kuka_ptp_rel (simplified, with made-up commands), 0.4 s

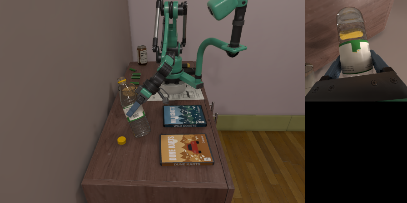R joints -50 24 135 -39 72 103, 323 226 111, 66 -13 -74, 58 72 38, 59. Camera 555 783 527, -41 -74 -54, -86 51 -4

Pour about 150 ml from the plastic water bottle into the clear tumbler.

PTP_REL {A1 4.09, A2 -8.22, A3 2.50, A4 4.02, A5 -1.99, A6 11.68}
GRIP(56.4)
